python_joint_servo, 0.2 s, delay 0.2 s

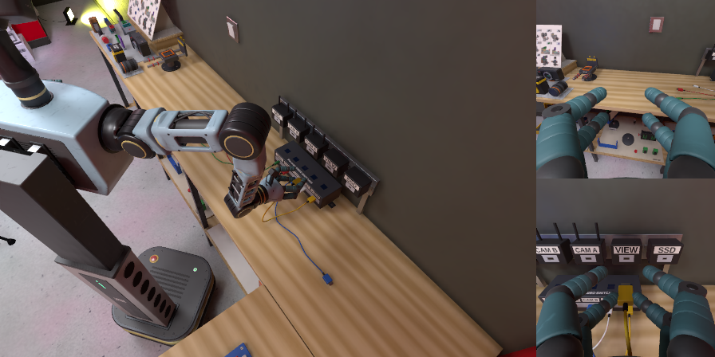R joints 4 112 -92 126 -49 -85 -102, 241 -595 1059, 75 -63 -21, -64 -77 1, 41, tips 19 -29 131, 19 29 131, -19 14 129, -19 -15 130. L joints -11 124 -55 124 75 60 96, 396 362 1123, 83 -52 -21, -53 -85 0, 44, tips 19 30 131, 19 -30 131, -19 -30 131, -19 30 131. Torso joints 842. Base. Camera -380 -666 1852, 60 16 -79, 25 -97 0
right.servo_j([0.074, 1.960, -1.610, 2.197, -0.851, -1.485, -1.785])
right.gripper.move(0.041)
right.move_thumb(0.019, -0.029, 0.131)
right.move_index(0.019, 0.029, 0.131)
right.move_middle(-0.019, 0.014, 0.129)
right.move_ring(-0.019, -0.015, 0.130)
left.servo_j([-0.192, 2.156, -0.955, 2.160, 1.309, 1.052, 1.676])
left.gripper.move(0.044)
left.move_thumb(0.019, 0.030, 0.131)
left.move_index(0.019, -0.030, 0.131)
left.move_middle(-0.019, -0.030, 0.131)
left.move_ring(-0.019, 0.030, 0.131)
torso.move(0.842)
base.move(0.000, 0.000, 0.000)

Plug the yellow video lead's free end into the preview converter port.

right.servo_j([0.122, 1.902, -1.487, 2.011, -0.778, -1.285, -1.798])
right.move_middle(-0.019, -0.032, 0.086)
right.move_ring(-0.019, 0.032, 0.086)
left.servo_j([-0.191, 2.157, -0.955, 2.160, 1.309, 1.052, 1.676])
left.move_thumb(0.019, 0.031, 0.131)
left.move_index(0.019, -0.031, 0.131)
